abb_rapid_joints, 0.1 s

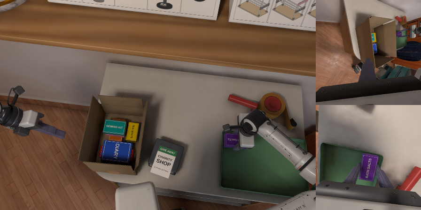R joints 81 81 -92 110 85 -81 -47, 385 -419 47, 0 0 -100, 97 -24 0, 55. L joints 81 52 -58 77 115 -106 17, 477 250 249, -17 -55 -82, -24 -78 58, 0. Torso joints 303. Base. Camera 124 -26 1239, 37 -8 -92, -19 -98 1
T_ROB_R: MoveAbsJ [81.5,81.0,-92.1,109.6,85.2,-80.7,-46.8], vmax, fine, tool0;
T_ROB_R: g_MoveTo 54.8;
T_ROB_L: MoveAbsJ [81.4,51.8,-58.2,76.8,115.2,-106.3,16.9], vmax, fine, tool0;
T_ROB_L: g_MoveTo 0.0;
Set_torso [302.7];
Set_base [0.0,0.0,0.0];

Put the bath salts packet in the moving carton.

T_ROB_R: MoveAbsJ [85.3,75.9,-87.8,111.7,88.1,-88.3,-39.6], vmax, fine, tool0;
T_ROB_R: g_MoveTo 50.8;
T_ROB_L: MoveAbsJ [81.4,51.8,-58.2,76.7,115.2,-106.3,16.8], vmax, fine, tool0;
Set_base [-0.1,0.0,0.0];
